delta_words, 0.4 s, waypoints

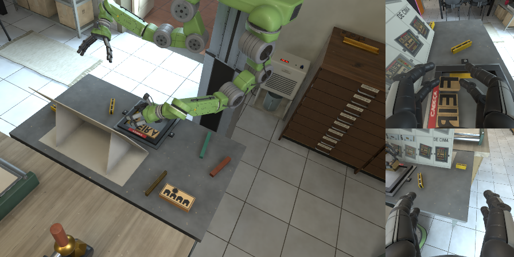R -363 869 1202, -16 60 -78, -98 0 20, 126, tips 18 -74 147, 18 74 147, -18 74 146, -18 -74 147. L -132 931 884, -75 58 32, 45 8 89, 58, tips 18 37 147, 18 -37 147, -18 -27 147, -18 27 147. Base. Camera 1007, 10 74 67, 99 -14 0

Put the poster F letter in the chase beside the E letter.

R right 0 tipaway 0t500501500i500500500m500500500r500500500 L down 26 near 2 open 1i500500500m500520494r500480494
